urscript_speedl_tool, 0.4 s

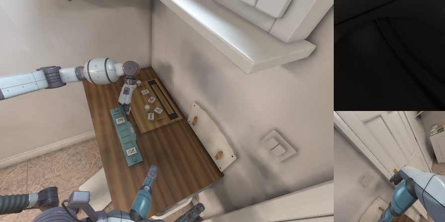R 56 433 93, 53 40 75, 78 10 -61, 119, tips 21 -14 152, 30 130 154, 6 130 155. L -183 779 625, 0 100 1, 11 -1 99, 27, tips 21 -26 153, 22 -90 154, 9 -56 79. Base. Camera 855, 7 78 62, 100 -9 0

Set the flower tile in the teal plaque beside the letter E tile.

speedl(in_tool([0.000, 0.000, 0.000, 0.00, 0.00, 0.00]), a=5) # right
rq_move(0) # right
set_thumb([0.000, 0.000, 0.000]) # right
set_index([0.000, 0.000, 0.000]) # right
set_middle([0.000, 0.000, 0.000]) # right
speedl(in_tool([0.002, -0.094, 0.004, -0.01, 0.00, 1.27]), a=5) # left
rq_move(231) # left
set_thumb([0.000, 0.000, 0.000]) # left
set_index([0.000, 0.000, 0.000]) # left
set_middle([0.000, 0.000, 0.000]) # left
set_base([0.000, 0.000, 0.000])
